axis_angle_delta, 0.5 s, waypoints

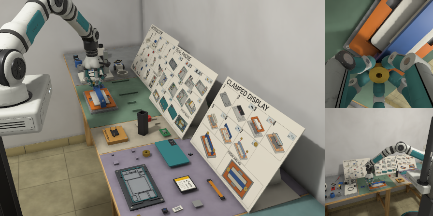R 312 619 64, 0 0 -100, -100 8 0, 27, tips 0 -22 147, 20 -6 147, 12 17 148, -13 18 147, -19 -6 148. Base. Camera 369 -1043 747, 16 88 -46, 98 -18 -1

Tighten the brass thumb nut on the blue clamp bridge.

position: 0.0 0.0 -0.1; rotation: 0.04 -0.02 -1.00 7.7; gripper: 0.7; thumb: 0.0 2.8 -1.9; index: -3.8 1.2 -3.2; middle: -2.3 -3.3 -3.1; ring: 2.4 -3.4 -3.1; little: 3.7 1.2 -3.1
base: 0.0 0.0 0.0
